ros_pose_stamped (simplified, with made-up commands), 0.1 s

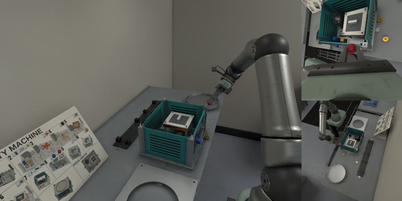R 315 -448 215, 46 47 -75, 22 -88 -42, 26. Base. Camera 186 468 671, 41 -80 -44, -90 -44 -5
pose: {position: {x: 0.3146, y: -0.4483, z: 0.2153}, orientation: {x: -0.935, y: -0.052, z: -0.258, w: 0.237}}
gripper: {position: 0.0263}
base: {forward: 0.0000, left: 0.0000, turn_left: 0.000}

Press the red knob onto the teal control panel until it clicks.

pose: {position: {x: 0.2980, y: -0.4150, z: 0.1925}, orientation: {x: -0.894, y: 0.039, z: -0.374, w: 0.243}}
gripper: {position: 0.0000}
base: {forward: 0.0000, left: -0.0002, turn_left: 0.000}
